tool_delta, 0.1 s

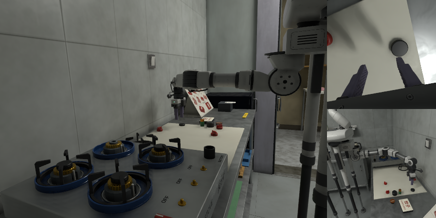R 88 293 1326, 0 100 1, 56 0 83, 58. Base. Camera 372, -1 18 98, 100 5 0

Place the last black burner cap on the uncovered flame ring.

R505539513500500504500
